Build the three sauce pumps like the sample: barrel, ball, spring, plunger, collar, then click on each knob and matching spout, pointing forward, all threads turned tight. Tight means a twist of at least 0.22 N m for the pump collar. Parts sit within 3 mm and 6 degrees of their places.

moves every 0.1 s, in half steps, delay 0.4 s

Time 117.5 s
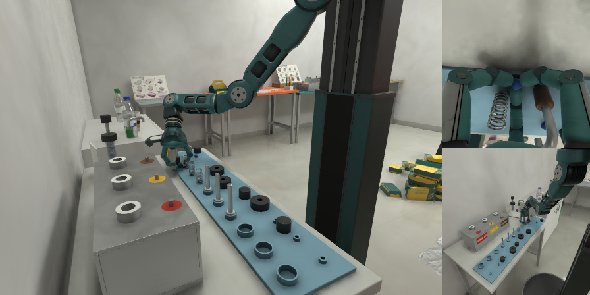C519 R456592468500600500498500600012t500486637i512507638m488507637e517524465

R491412481
R482402464m504498498
R472406443
R464418424
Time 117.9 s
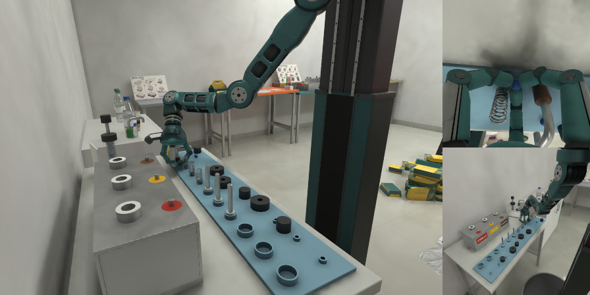C519 R455586468500600500498500600011t500486636i512507636m488507636e518525465

R463430411
R465434407500502500500
R470436405
R475434405498502499500
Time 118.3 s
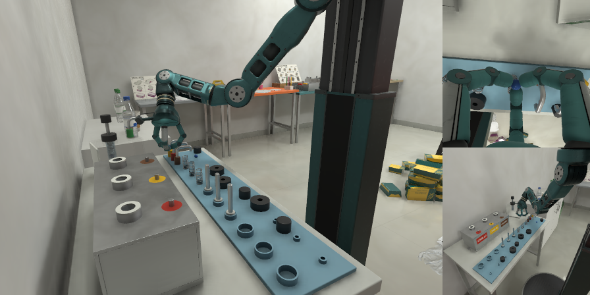C519 R450567457500600500498500600011t500486636i512507636m488507636e513522461

R477434404
R481436401
R487440401
R490442398
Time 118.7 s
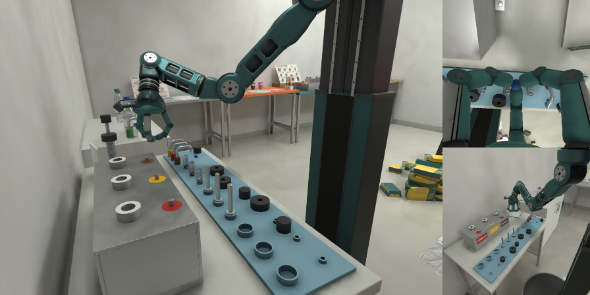C519 R444554438500600500499500600011t500486636i512507636m488507636e506517452

R496454394500502500500
R499472389
R505504389
R508534393
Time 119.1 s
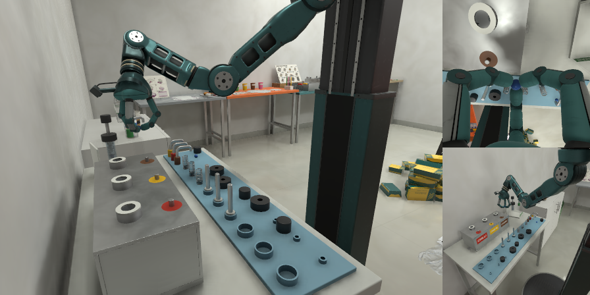C519 R441541418500600500499500600011t500486636i512507636m488507636e500510442

R511556401
R514564408499502502500
R516562420
R516552431
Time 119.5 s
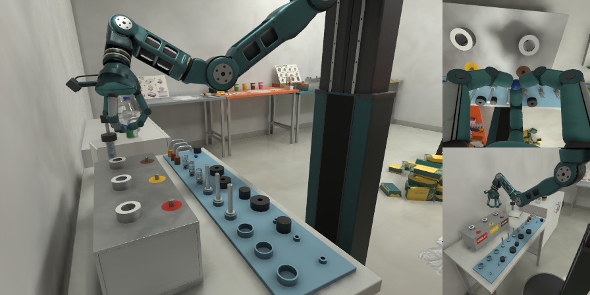C519 R441541395501600501500499600011t500486636i512507636m488507636e500507429

R513540447
R509528463
R503514482i496498498m504497497
R500504494
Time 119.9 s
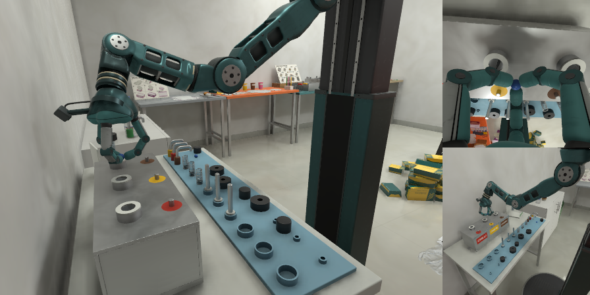C519 R444553378500600501501499600011t500486636i512507636m488507636e504507421

hold
hold
Rt500501500i498499499m502498499
Rt500499500i499500500m501500500
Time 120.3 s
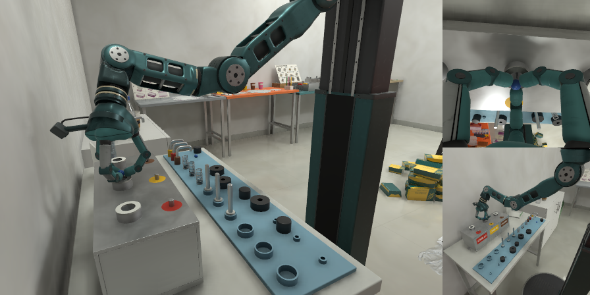C519 R445557373500600500501500600011t500486636i512507636m488507636e505507419

Ri501500500m499500500
Rt500498500i501501500m498501500
Ri502501499m498501499
Rt500497500i503502500m497501500
Rt500495500i505503500m495503500
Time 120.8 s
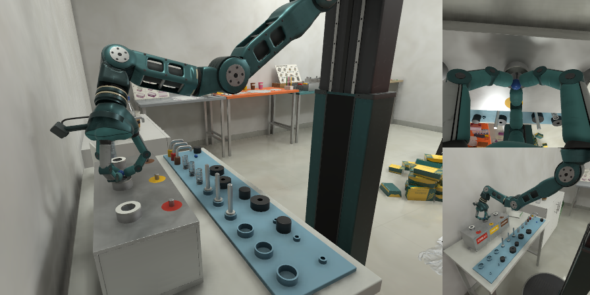C519 R445557373500600500501500600012t500485636i512507637m488507636e505507419

hold
Ri503502500
Rt500499500
hold
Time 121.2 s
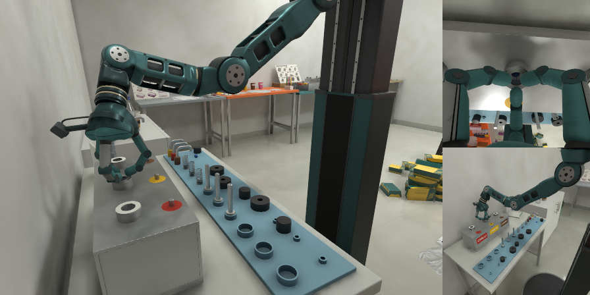C519 R445557373500600500501500600018t500482636i515509636m485509636e505507419

hold
hold
hold
hold
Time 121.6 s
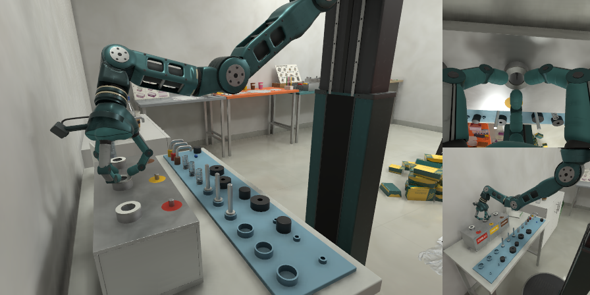C519 R445557373500600500501500600026t500479636i519511636m482511636e505507419

hold
R502488505500502500500
R503478514500504500500
R506474528500508500500
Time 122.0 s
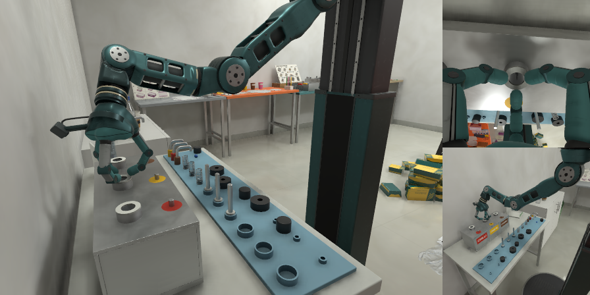C519 R445557373500600500501500600026t500479636i519511636m481511636e505507419

R509476541500512500500
R512480548500514500500
R513484553500514500500
R510488543501512498500
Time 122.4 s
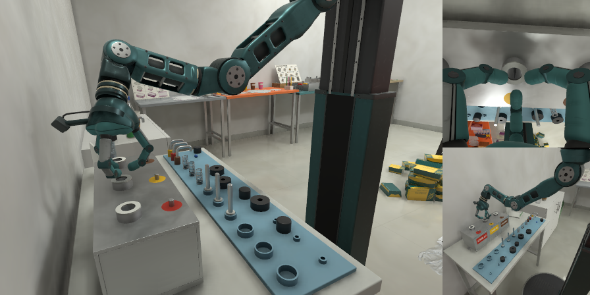C519 R446553375500600500504500600026t500479636i519511636m481511636e505509420

R507492531501508498500
R505498515
R500500504500502500500
hold
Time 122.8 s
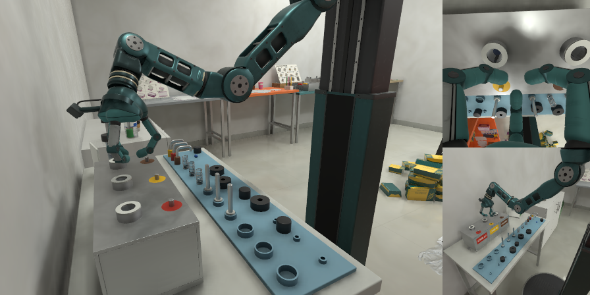C519 R448549385499600500513500599026t500479636i519511636m481511636e508515426

hold
Rt500499501m499500501
Rt500492507i506504507m493504507
Rt500477515i523513516m477513516
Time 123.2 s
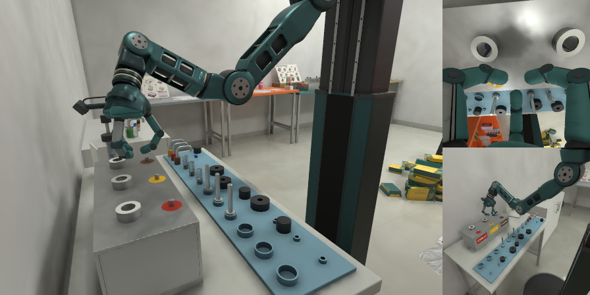C519 R449549387500600500516500599026t500479636i519511636m481511636e509516427

Rt500458516i538522516m462522516
Rt500451508i544526508m456525508
Rt500462500i533519500m467519500
Rt500480498
hold
